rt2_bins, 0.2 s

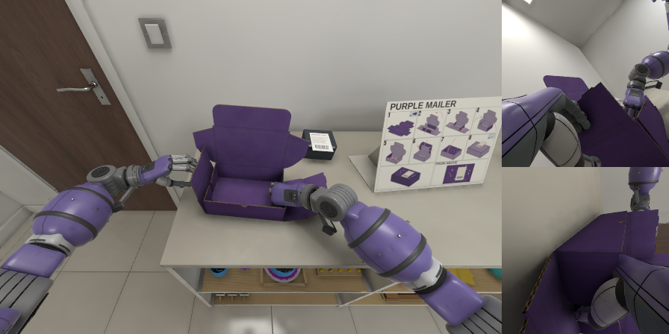R 532 -100 20, 73 -3 -68, 3 100 -2, 0, tips 16 39 124, 20 51 126, 3 50 125, -12 49 121. L 529 182 98, 22 -75 -62, -17 60 -78, 44, tips 15 -17 124, 21 -75 125, 4 -78 125, -13 -77 122. Base. Head 0 46. Camera 163 0 523, 70 0 -72, 0 -100 0

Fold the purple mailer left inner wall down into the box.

0 128 128 128 128 128 128 255 128 128 128 128 128 128 128 128 128 128 128 128 127 111 129 119 124 125 121 128 130 128 128 125 128 128 127 128 128 127 128 128 128 128 128 128
